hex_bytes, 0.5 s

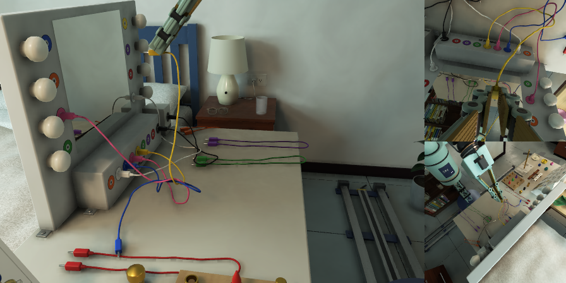R -117 116 818, -62 78 9, -15 0 -99, 12. Camera 479, -1 41 91, 100 2 0

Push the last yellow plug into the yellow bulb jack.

76B2B874E8437F3846FFE
